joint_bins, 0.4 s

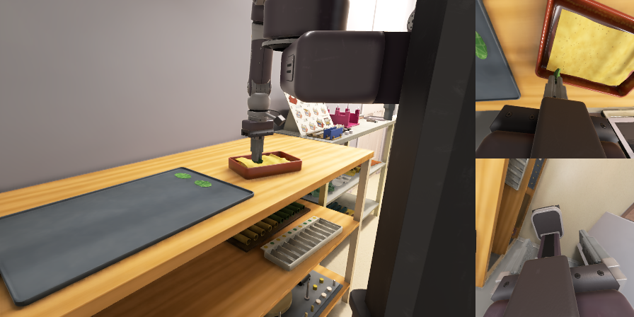R joints -11 14 34 121 0 10 11, 322 -139 1098, 0 0 -100, 0 -100 0, 94. L joints 8 62 22 81 -1 16 28, 464 249 934, -1 0 -100, 58 -81 -1, 3. Torso joints 926. Base. Camera -437 267 1195, 96 5 -29, 5 -100 2

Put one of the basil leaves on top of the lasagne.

128 128 128 128 128 128 128 255 105 170 96 65 128 180 138 5 128 128 128 128
